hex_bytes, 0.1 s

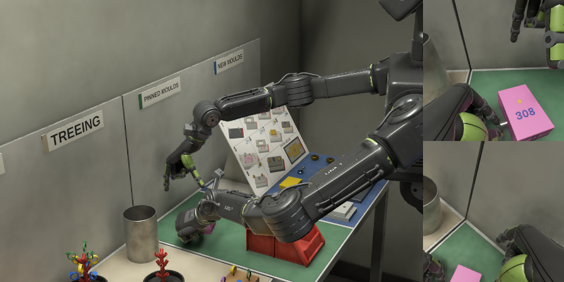R -109 726 1486, 13 96 -26, -92 22 33, 70, tips 15 -11 123, 15 105 124, 7 44 74, -10 40 66, -22 39 60. L -74 832 1402, 18 85 50, 97 -7 -24, 0, tips 15 -37 125, 16 -56 126, 6 -43 74, -10 -40 66, -21 -39 59. Base. Camera 847, -1 37 93, 100 4 0

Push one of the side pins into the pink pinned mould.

800800800800800800432800800800800800800800800800800800800800800800800800800800800800FFF7F87FF7F4800800800800800800800800800800800800800800800
